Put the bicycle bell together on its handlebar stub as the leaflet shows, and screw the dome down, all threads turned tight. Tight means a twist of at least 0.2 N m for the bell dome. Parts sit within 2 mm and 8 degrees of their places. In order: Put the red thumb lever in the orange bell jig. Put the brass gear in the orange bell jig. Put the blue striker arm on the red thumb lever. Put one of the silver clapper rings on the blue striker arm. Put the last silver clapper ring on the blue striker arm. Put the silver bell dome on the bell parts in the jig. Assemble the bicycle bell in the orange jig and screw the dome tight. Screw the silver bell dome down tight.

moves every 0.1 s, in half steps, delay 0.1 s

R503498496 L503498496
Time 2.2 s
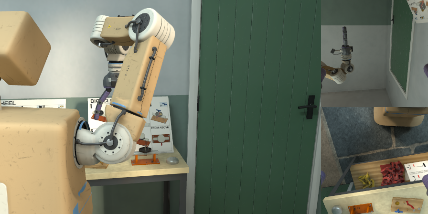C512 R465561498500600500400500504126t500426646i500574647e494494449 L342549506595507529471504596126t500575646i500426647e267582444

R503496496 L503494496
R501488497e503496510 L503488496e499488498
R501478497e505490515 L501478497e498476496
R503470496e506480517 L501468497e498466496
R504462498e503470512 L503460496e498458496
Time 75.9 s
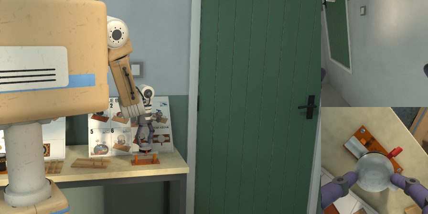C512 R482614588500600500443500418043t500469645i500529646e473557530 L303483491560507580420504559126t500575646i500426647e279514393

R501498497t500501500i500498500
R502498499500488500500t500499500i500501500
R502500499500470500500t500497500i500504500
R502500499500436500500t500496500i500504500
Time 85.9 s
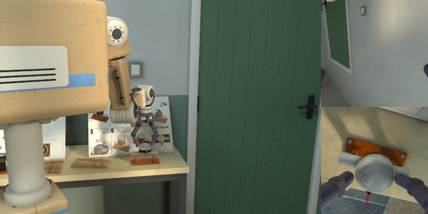C512 R483614588500600500582500558054t500464646i500535647e466562522 L303483491560507580420504559126t500575646i500426647e280514393

R502498499501384502500
R502498499500388500500
R502498499500386500500
R502498499500384500500
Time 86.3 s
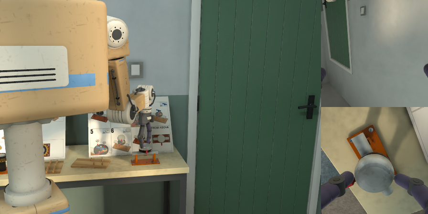C512 R482614588500600500513500599054t500464646i500535647e464561523 L303483491560507580420504559126t500575646i500426647e280514393

R502498499500384500500
R501500497500384500500
R501498497500384500500e492492521
R499498498500386500500
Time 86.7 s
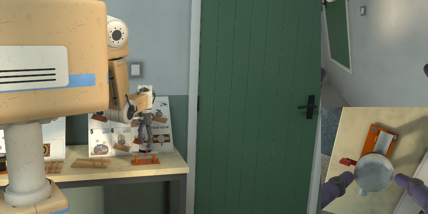C512 R482614588500600500435500576054t500464646i500535647e463561526 L303483491560507580420504559126t500575646i500426647e280514393

R502498499500386500500
R502498499500384500500
R502498499498386501500
R502498499498384501500
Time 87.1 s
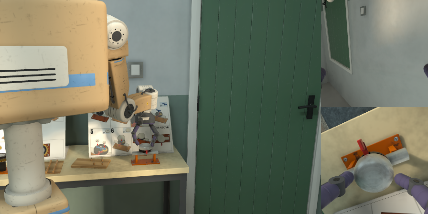C512 R482614588500600500400500503054t500464646i500535647e462559530 L303483491560507580420504559126t500575646i500426647e280514393

R504498498500386500500
R503498496500386500500e500496509
R501498497500386500500e500500500
R501498497500386500500e502500499
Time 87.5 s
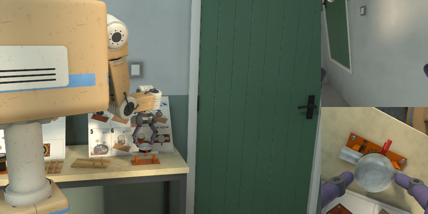C512 R482614588500600500430500429054t500464646i500535647e463558532 L303483491560507580420504559126t500575646i500426647e280514393

R502500499500390500500t500505500i500495500e503500501
R502500499500414500500
R502502499500446500500t500505500i500495500
R501500497500474500500t500502500
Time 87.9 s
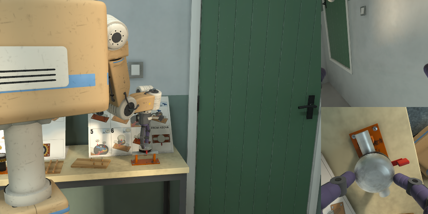C512 R482614588500600500490500400049t500467646i500533647e463558533 L303483491560507580420504559126t500575646i500426647e279514393

R503500496500490500500t500505499i500491498
hold
Rt500506499i500490498
R502500499500506500500i500491499
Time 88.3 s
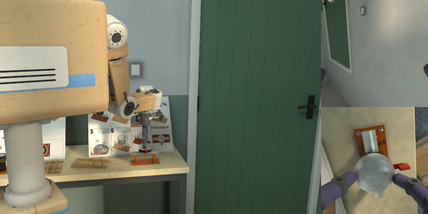C512 R482614588500600500498500400047t500468646i500531646e463558533 L303483491560507580420504559126t500575646i500426647e279514393

R502500499500524500500
R501500497500548500500
R501500497500580500500
R501502497500602500500
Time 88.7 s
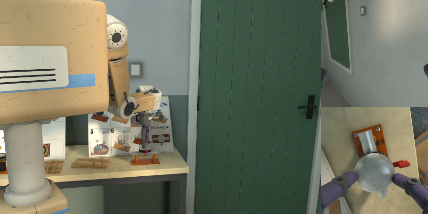C512 R482614588500600500476500403046t500468646i500531646e463558531 L303483491560507580420504559126t500575646i500426647e279514393

R501502497501614502500
R501502497501616502500
R501502497500616500500
R501502497500614500500
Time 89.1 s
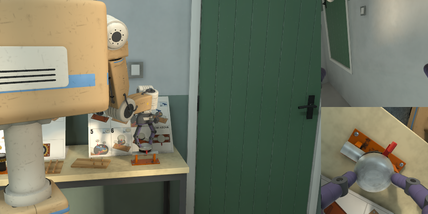C512 R482614588500600500414500448045t500468646i500530646e463560527 L303483491560507580420504559126t500575646i500426647e279514393

R501502497500614500500
R501502497500618500500
R501502497500614500500
R501502497500618500500
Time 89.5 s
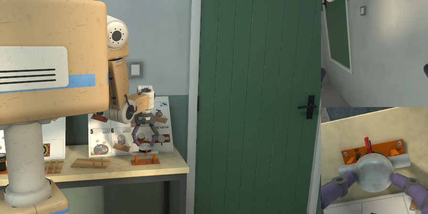C512 R482614588500600500403500526045t500468646i500530646e463561524 L303483491560507580420504559126t500575646i500426647e279514393

R501502497501614502500
R501502497501616502500
R501502497498614501500
R501502497498618501500
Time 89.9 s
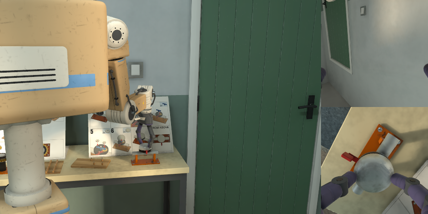C512 R482614588500600500451500587045t500468646i500530646e465562523 L303483491560507580420504559126t500575646i500426647e279514393

R501502497500618500500
R501502497500616500500
R501502497500614500500
R501502497500616500500
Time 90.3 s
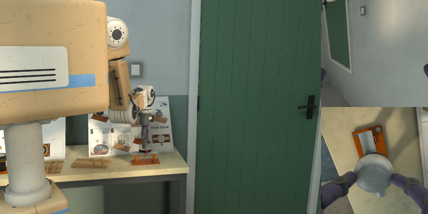C512 R483614588500600500529500596044t500469646i500530646e467562523 L303483491560507580420504559126t500575646i500426647e279514393

R501502497500616500500
R501502497500618500500
R501502497500616500500
R501502497500614500500
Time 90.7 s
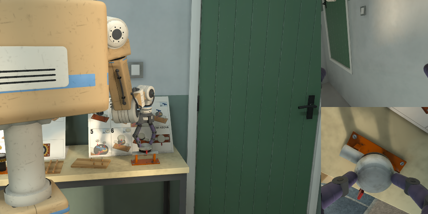C512 R483614588500600500589500545044t500469646i500530646e469561524 L303483491560507580420504559126t500575646i500426647e279514393

R501502497500616500500
R499502498500616500500
R499502498500616500500
R499502498500618500500
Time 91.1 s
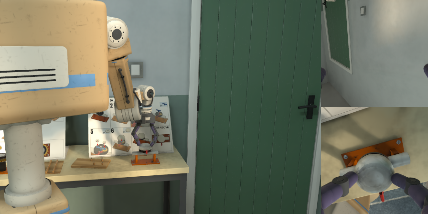C512 R483614588500600500594500467044t500470646i500530646e471560526 L303483491560507580420504559126t500575646i500426647e279514393

R501502497500618500500
R501502497499616503500
R499502498499614503500e499492512
R499502498498616501500e496496506
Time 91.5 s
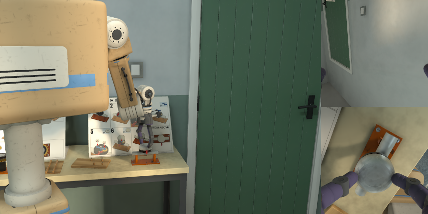C512 R483614588500600500541500409044t500470646i500530646e472558530 L303483491560507580420504559126t500575646i500426647e279514393

R499500498500616500500e496498502
R499500498500612500500e496500502
R499502498500596500500
R499502498500570500500
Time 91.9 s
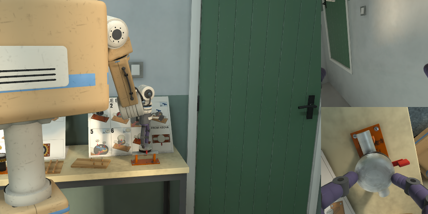C512 R483614588500600500464500407043t500470646i500530646e472558530 L303483491560507580420504559126t500575646i500426647e280514393

R501502497500538500500
hold
hold
R499498498t500503499i500495499
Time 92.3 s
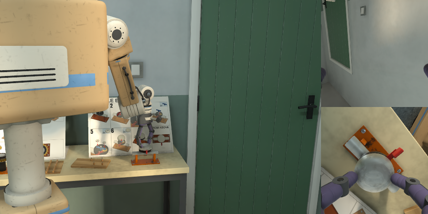C512 R483614588500600500444500417043t500470646i500530646e473557531 L303483491560507580420504559126t500575646i500426647e280514393

R499496498t500501500i500498500
R502496499500492500500t500499500i500501500
R502498499500474500500t500496500i500504500
R501498497500438500500t500496500i500505500
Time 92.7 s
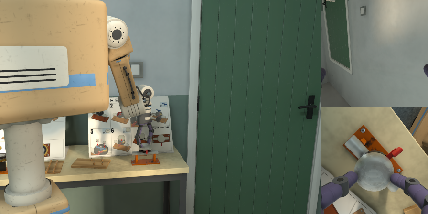C512 R482614588501600500448500414044t500469646i500530646e473557530 L303483491560507580420504559126t500575646i500426647e280514393

R501498497501406502500
R504498498500390500500
R504498498500386500500
R502498499500384500500
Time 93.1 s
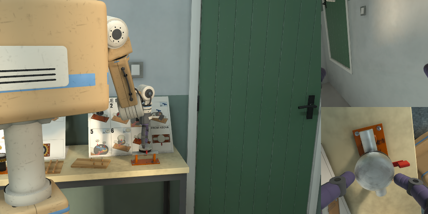C512 R482614588500600499512499401052t500466646i500534646e472559527 L303483491560507580420504559126t500575646i500426647e280514393

R502498499503384501500t500499500
R502498499503386501500i500501500
R501498497502386499500
R502498499500384500500
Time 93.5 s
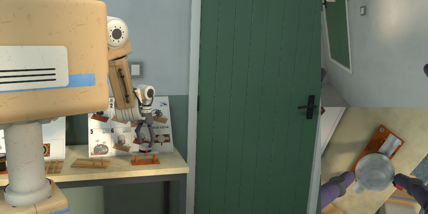C512 R482614588500600500582500442053t500465646i500534646e470561524 L303483491560507580420504559126t500575646i500426647e280514393

R504500498500386500500
R502500499501384502500
R502498499501386502500
R502496499500384500500
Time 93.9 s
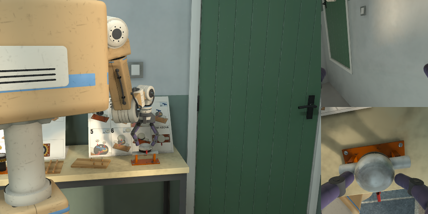C512 R483614588500600500598500520053t500465646i500535646e467561523 L303483491560507580420504559126t500575646i500426647e280514393

R502498499502384499500
R502498499501386502500
R500498500501386502500
R500498500500384500500
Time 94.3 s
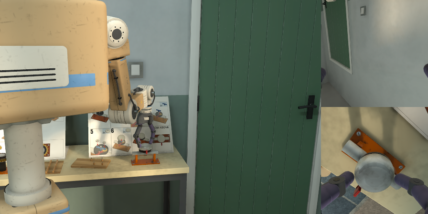C512 R483614588500600500551500586053t500465646i500535646e465562523 L303483491560507580420504559126t500575646i500426647e280514393

R501498497500384500500
R501498497500384500500
R502498499500386500500
R502498499500386500500
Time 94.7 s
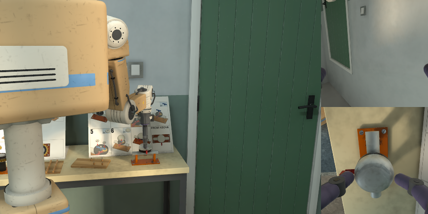C512 R482614588500600500472500596053t500465646i500535646e464561524 L303483491560507580420504559126t500575646i500426647e280514393

R502498499500384500500e492492521
R501498497500384500500
R501498497500386500500
R502498499498384501500
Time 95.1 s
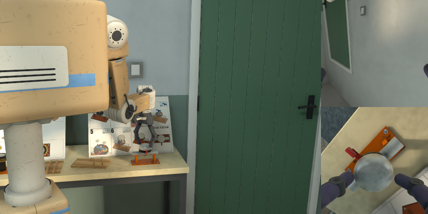C512 R482614588500600500410500543053t500465646i500535646e462560527 L303483491560507580420504559126t500575646i500426647e280514393

R502498499498386501500
R504498498500386500500
R503498496500386500500
R501498497500386500500e503494512
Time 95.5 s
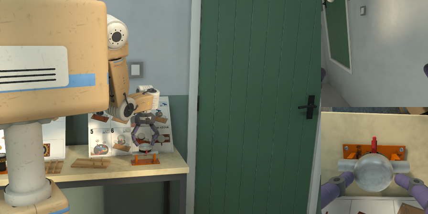C512 R482614588500600500407500464053t500465646i500535646e462558532 L303483491560507580420504559126t500575646i500426647e280514393

R502498499500384500500e502498504
R502500499500386500500e503500501
R502500499500390500500t500504500i500495500e503500501
R502500499500414500500
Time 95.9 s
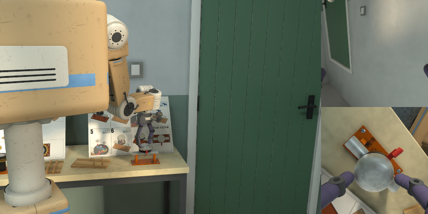C512 R482614588500600500463500407053t500465646i500535646e463558532 L303483491560507580420504559126t500575646i500426647e280514393

R504500498500444500500t500504500
R501500497500474500500t500501500i500498500
R501500497t500505500i500492499
hold
